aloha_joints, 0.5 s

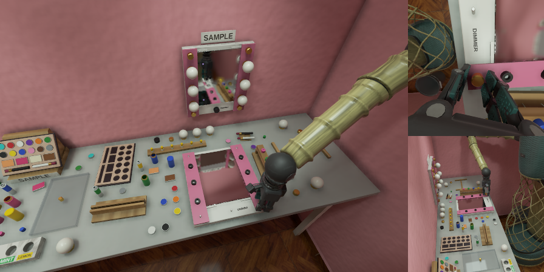R joints 89 51 44 131 54 57 37, 437 -217 852, 0 0 -100, 81 -58 0, 36. Torso joints 845. Camera 255 126 1541, 62 -32 -72, -46 -89 0
[1.556, 0.888, 0.764, 2.294, 0.948, 0.999, 0.649, 0.32, 0.845]

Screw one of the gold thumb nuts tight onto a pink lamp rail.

[1.729, 0.735, 0.534, 2.295, 0.930, 0.831, -0.240, 0.32, 0.845]
